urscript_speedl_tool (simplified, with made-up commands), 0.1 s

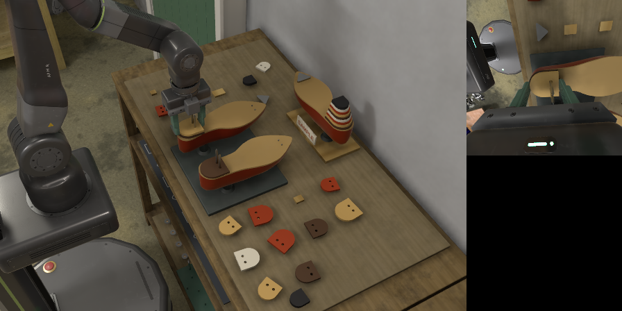R -110 931 909, 0 100 0, 89 0 45, 57. Base. Camera 1919, 0 76 66, 100 0 0

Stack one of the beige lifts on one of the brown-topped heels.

speedl(in_tool([0.000, 0.000, 0.000, 0.00, 0.00, 0.00]), a=5)
rq_move(96)
set_base([0.000, 0.000, 0.00])
